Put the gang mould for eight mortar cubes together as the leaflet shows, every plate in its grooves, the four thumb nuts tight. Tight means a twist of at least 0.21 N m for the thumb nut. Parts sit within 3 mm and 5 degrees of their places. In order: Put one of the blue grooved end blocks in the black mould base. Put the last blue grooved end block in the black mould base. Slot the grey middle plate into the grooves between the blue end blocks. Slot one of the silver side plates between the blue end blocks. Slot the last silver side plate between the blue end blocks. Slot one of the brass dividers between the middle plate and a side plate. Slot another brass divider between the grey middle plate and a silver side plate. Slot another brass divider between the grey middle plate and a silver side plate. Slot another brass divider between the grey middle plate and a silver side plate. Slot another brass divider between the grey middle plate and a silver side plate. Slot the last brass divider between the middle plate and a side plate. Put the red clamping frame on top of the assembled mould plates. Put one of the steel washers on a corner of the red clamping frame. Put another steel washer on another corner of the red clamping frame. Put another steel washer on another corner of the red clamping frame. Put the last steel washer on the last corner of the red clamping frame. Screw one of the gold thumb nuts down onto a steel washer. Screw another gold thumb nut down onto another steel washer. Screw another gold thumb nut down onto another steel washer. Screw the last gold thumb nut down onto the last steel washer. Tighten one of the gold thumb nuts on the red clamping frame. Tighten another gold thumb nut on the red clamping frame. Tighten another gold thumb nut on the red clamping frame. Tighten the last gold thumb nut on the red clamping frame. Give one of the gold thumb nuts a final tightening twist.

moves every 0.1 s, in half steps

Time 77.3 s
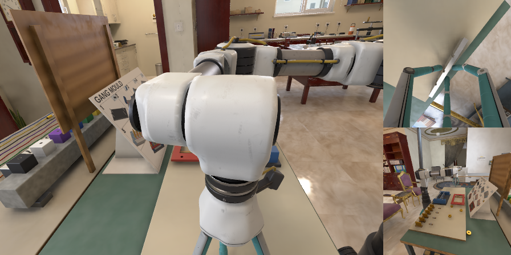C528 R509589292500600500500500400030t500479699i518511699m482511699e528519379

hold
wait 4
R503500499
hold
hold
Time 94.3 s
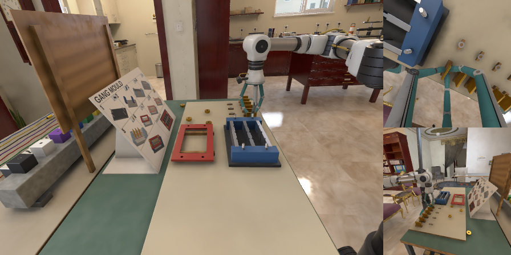C528 R563591449500600500509500600012t500488700i510506699m489506700e651524466

Rt500501500i496497500m505497500
Ri496497500m500500499
Ri495496499m498500499
Ri495496500
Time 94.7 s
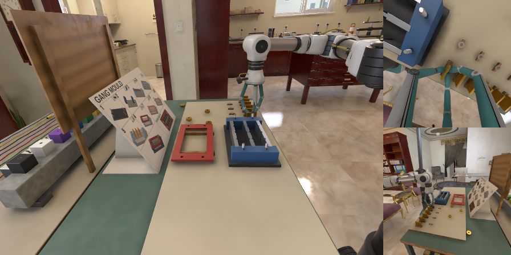C528 R563591449500600500509500600008t500488700i506505700m491506699e651524466

Rt500505498i496497498m504497499
Rt500511496i489493494m513492495
R501490498t500517493i483488490m520488491
R501474498t500518493i482487490m519488491
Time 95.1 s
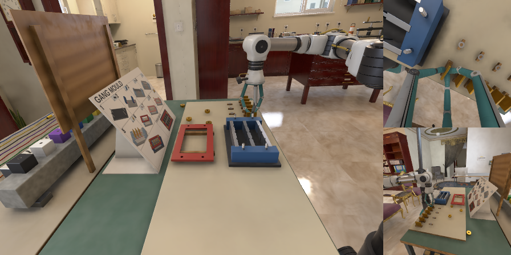C528 R563591449500600500509500600002t500490699i503504699m494504698e651523466

R500448496e496504503
R500424488e486502504
R492406473e473490508
R482404446e457466511
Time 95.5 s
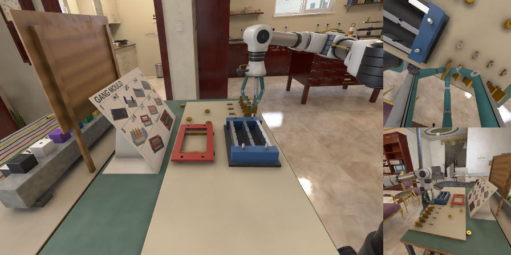C528 R563580448500600500509500600002t500490699i503504699m495504698e649523467

R470416419498502499500e431460512
R463436394
R457458380
R452476372
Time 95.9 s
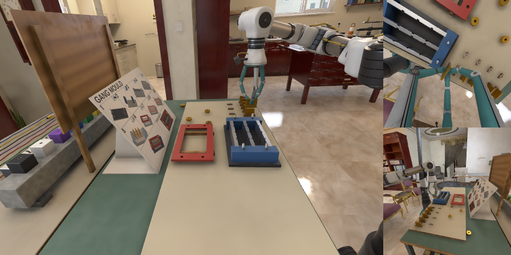C528 R557569433500600500510500600002t500490699i503504699m495504698e634519469

R453488371497500501500
R451496370
R453500371497502501500
R454504373
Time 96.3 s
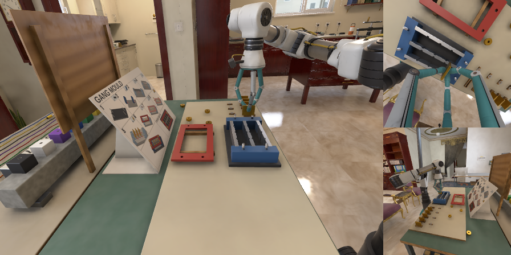C528 R548568411500600499510501600002t500490699i503504699m495504698e610522469

R458512383498502499500
R465520398e396514469
R475526422497500501500
R485530448
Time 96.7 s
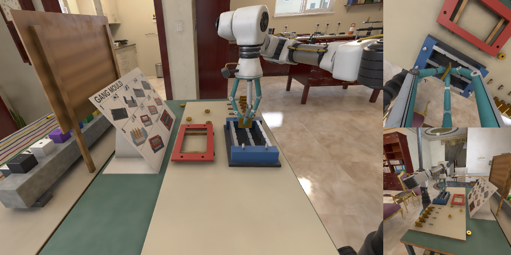C528 R541570395501600498511502599002t500490699i503504699m495504698e590525464

R493526471
R498516487
hold
hold
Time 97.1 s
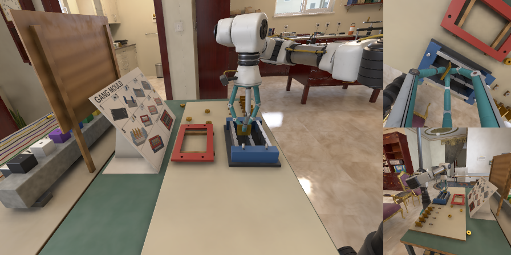C528 R539575390500600497511503599002t500490699i503504699m495504698e587526463

hold
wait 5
R502498497
R502502497500498500500
R500506496499496502500
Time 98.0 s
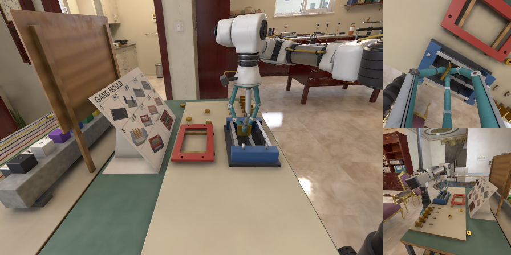C528 R539575390500600497510503599002t500490699i503504699m495504698e587526463

R500508496499494502500
R500508496
R502506497
R501506498
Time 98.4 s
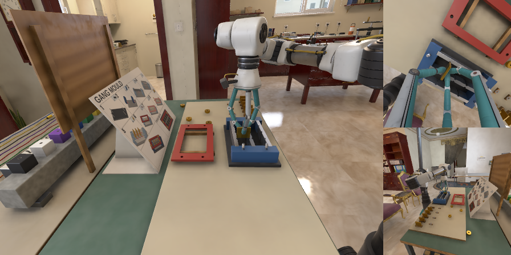C528 R539577390499600497508503600002t500490699i503504699m495504698e588526463

hold
hold
R501500498
hold
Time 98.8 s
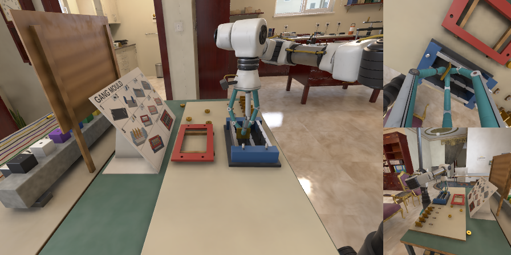C528 R539578390499600497508503600002t500490699i503504699m495504698e588526463

R505500496
hold
R505498498
R503498499
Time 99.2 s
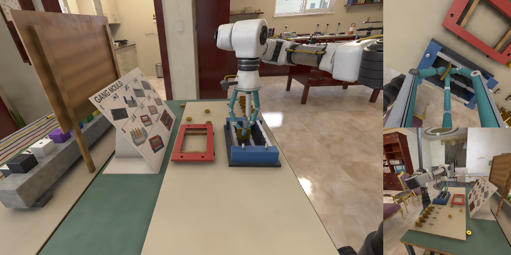C528 R539578390499600497508503600002t500490699i503504699m495504698e588526463

R499500497
hold
R500502496
R503504499
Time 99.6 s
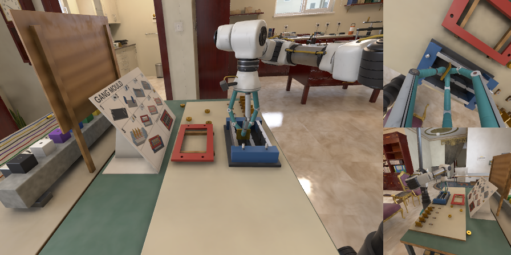C528 R539579390499600497508503600002t500490699i503504698m495504698e588526463

R503508499
R503512499
R503512499
R503510499
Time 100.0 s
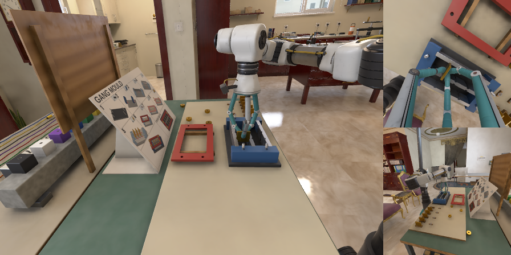C528 R539581390499600497508503600002t500490699i503504698m495504698e589527463

R503510499
R502512497
R502512497
R502512497
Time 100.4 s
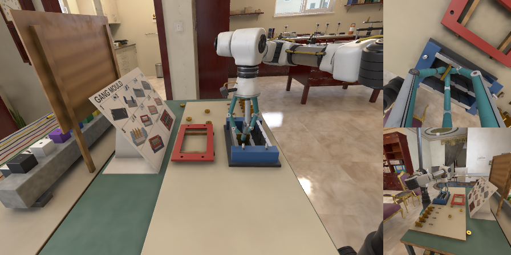C528 R539583390499600497508503600002t500490699i503504698m495504698e589527463

R503510499
R503510499
R503510499
R502508497
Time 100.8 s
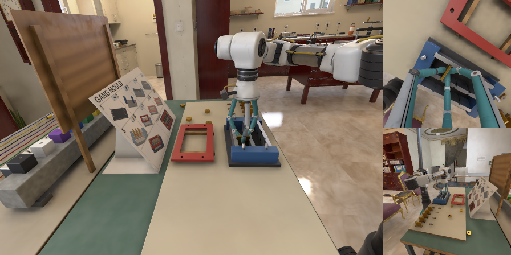C528 R539586390499600497508503600002t500490699i503504698m495504698e590527464

R502506497
hold
hold
hold
Rt500512496i487491494m513492494
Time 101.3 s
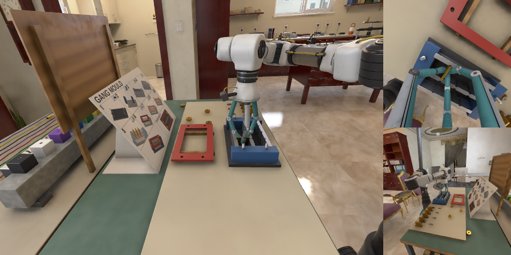C528 R539586390499600497508503600002t500490699i503504699m495504698e590528464

Rt500504499i495497498m505497498
Rt500499500i501500500m499500500
Rt500499500i501501500m499501500
Rt500499500i502501500m498501500
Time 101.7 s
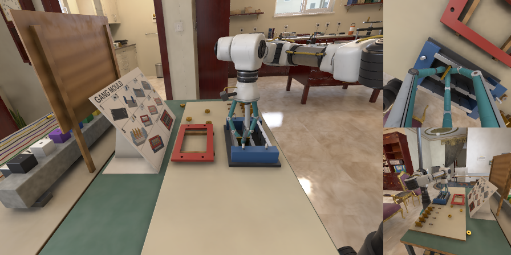C528 R539586390499600497508503600005t500488699i504505699m494505698e590528464

hold
Rt500500499
Ri501500500
hold
Rm498500500
hold
hold
Ri502500500m498500501
Rm497500501
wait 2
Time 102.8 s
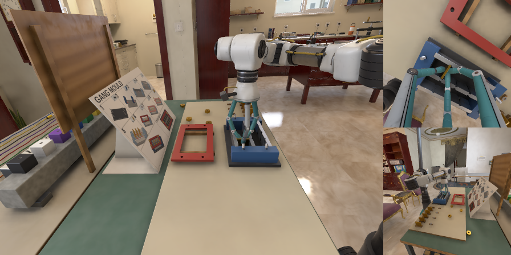C528 R539586390499600497508503600006t500488699i505505698m494505698e590528464

R503478499t500496501i510503501m492502502
R503458502t500495501i512504501m489503502
R511446522i513504501m489504502
R519450547t500499500i508502501m494503501
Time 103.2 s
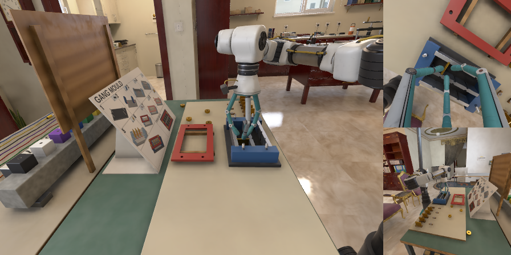C528 R539581391499600497508503600023t500483699i516509699m484508700e590527464

R531462579t500501500i499500501m501501500
R540474605i496499500m503499500
R546484622503500499500
R550490631e652470519
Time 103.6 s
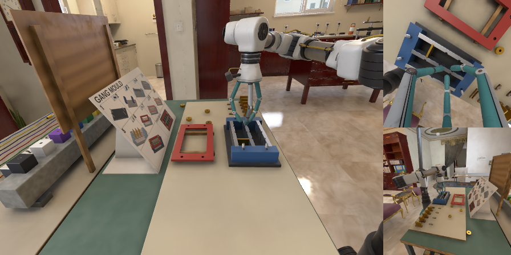C528 R546576410499600497508503600021t500484699i515509699m485508700e609522469

R549494633m501500500e648476510
R549496633503502499500
R549498633
R551500634
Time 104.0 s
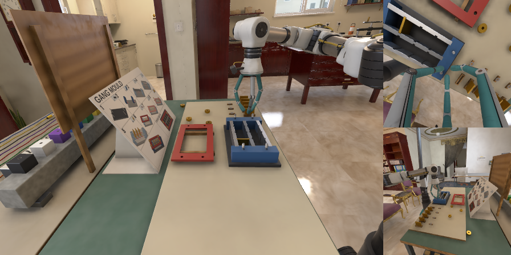C528 R554576432500600498508502600021t500484699i515508699m486508700e633518469

R550504631503500499500e604488482
R548508628e589490481
R542518613503500499500e572496483
R537524594e554496485
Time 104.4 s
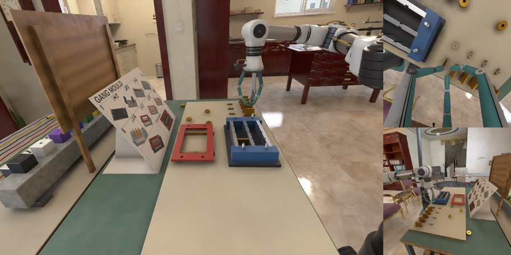C528 R562579454500600498508502600021t500484699i515508699m486508700e649516466

R527532566e538498489
R517532539e522502494
R510524519
hold
